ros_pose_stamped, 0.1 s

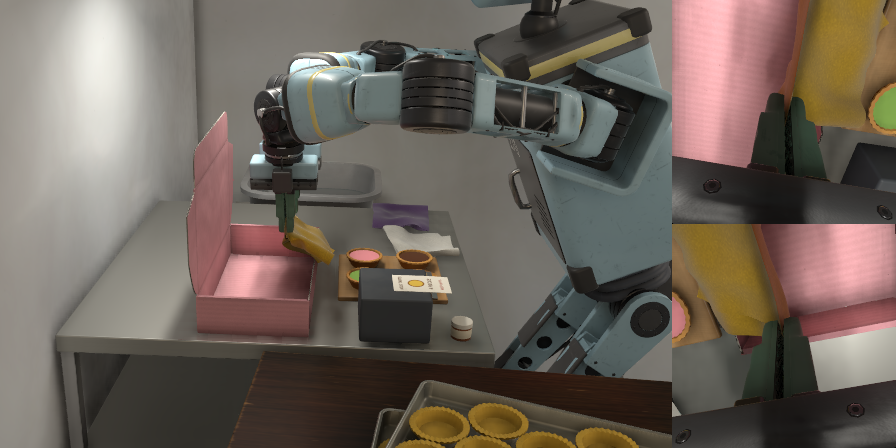R 547 108 114, -2 12 -99, 100 -2 -2, 3. L 548 211 116, -3 -7 -100, -100 2 3, 2. Base. Camera 458 1451 580, 0 -94 -35, -100 -1 3
right_pose: {position: {x: 0.5475, y: 0.1080, z: 0.1143}, orientation: {x: -0.712, y: -0.699, z: -0.036, w: 0.052}}
right_gripper: {position: 0.0027}
left_pose: {position: {x: 0.5485, y: 0.2109, z: 0.1165}, orientation: {x: 0.699, y: -0.714, z: 0.014, w: 0.038}}
left_gripper: {position: 0.0024}
base: {forward: 0.0000, left: 0.0000, turn_left: 0.000}

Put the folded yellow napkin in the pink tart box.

right_pose: {position: {x: 0.5551, y: 0.1070, z: 0.1034}, orientation: {x: -0.712, y: -0.699, z: -0.038, w: 0.043}}
right_gripper: {position: 0.0021}
left_pose: {position: {x: 0.5561, y: 0.2107, z: 0.1066}, orientation: {x: 0.699, y: -0.714, z: 0.020, w: 0.028}}
left_gripper: {position: 0.0006}
